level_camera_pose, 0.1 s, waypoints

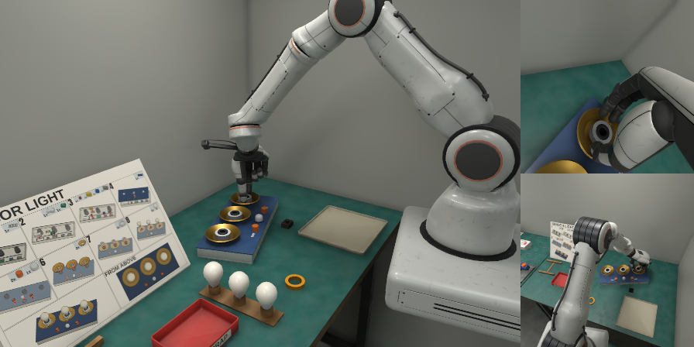R -58 529 1142, 1 100 0, 4 0 100, 46, tips 22 33 176, 34 100 178, 9 100 178, -14 57 94, -30 56 84. Base. Camera 594, 0 37 93, 100 1 0
R485632536501600500504500600046t500500500i500500500m500500500r500500500l500500500 B500500500

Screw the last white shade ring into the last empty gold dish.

R486632535500600501459499591036t500504500i500494500m500494500r500499499l501500500
